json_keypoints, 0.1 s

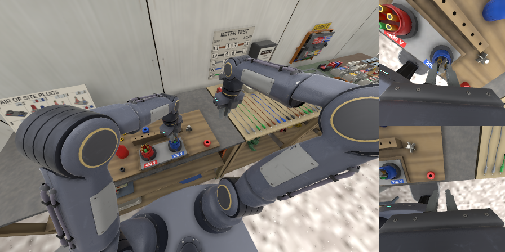R 370 -313 249, 0 0 -100, 0 -100 0, 17. L 409 -72 136, 0 0 -100, 61 -79 0, 21. Base. Camera 43 -27 678, 58 -21 -78, -34 -94 0
{"right": {"points": [370.7, -313.5, 369.2, 370.3, -295.0, 249.2, 370.4, -331.7, 249.2]}, "left": {"points": [409.1, -72.7, 255.6, 421.5, -88.5, 135.6, 396.8, -56.2, 135.6]}, "base": [0.0, 0.0, 0.000]}

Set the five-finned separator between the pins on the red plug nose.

{"right": {"points": [370.9, -311.3, 367.3, 371.4, -286.0, 247.3, 371.5, -336.7, 247.3]}, "left": {"points": [409.1, -70.2, 274.9, 421.7, -86.1, 154.9, 397.0, -53.8, 154.9]}, "base": [-0.1, -0.1, 0.000]}
